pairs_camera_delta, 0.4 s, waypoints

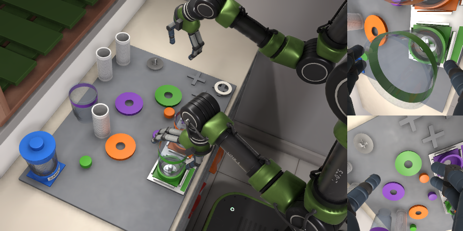R 30 -226 1294, -9 59 80, 75 57 -34, 72, tips 0 -45 145, 12 44 146, -12 44 147. L 0 106 1144, -52 30 80, 72 67 21, 113, tips 0 66 145, 12 -65 146, -12 -65 147. Base. Camera 1918, 9 -59 -80

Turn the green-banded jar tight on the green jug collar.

R: position x=+0 y=+0 z=+0 grip=+1 thumb thumb_x=+0 thumb_y=+0 thumb_z=+0 index index_x=+0 index_y=+0 index_z=+0 middle middle_x=+0 middle_y=+1 middle_z=+0 | L: position x=+0 y=+0 z=+1 rotation rx=+4.9 ry=-32.3 rz=-43.4 grip=-1 thumb thumb_x=+0 thumb_y=+1 thumb_z=+0 index index_x=+0 index_y=+0 index_z=+0 middle middle_x=+0 middle_y=+0 middle_z=+0 | base forward=+0 left=+0 turn_left=+0.0
